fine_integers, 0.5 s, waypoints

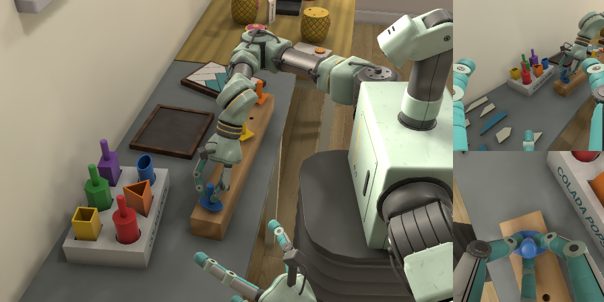R 419 -96 105, 25 40 -88, 49 -84 -24, 15, tips 0 -16 147, 14 8 146, -13 8 147. L 343 262 301, 63 -77 -14, -69 -63 35, 142, tips 0 82 147, 71 -41 147, -71 -41 147. Base. Camera 332 760 943, 4 -77 -64, -100 -4 -2
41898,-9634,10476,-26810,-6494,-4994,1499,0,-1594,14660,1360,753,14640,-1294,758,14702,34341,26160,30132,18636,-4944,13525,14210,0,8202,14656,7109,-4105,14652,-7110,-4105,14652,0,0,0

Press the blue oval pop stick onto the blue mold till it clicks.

41901,-9666,16542,-26873,-6374,-4970,0,0,-711,14199,213,152,14012,-158,53,13999,34336,26160,30137,18637,-4955,13534,14210,0,8202,14656,7110,-4106,14652,-7110,-4105,14652,10,4,2
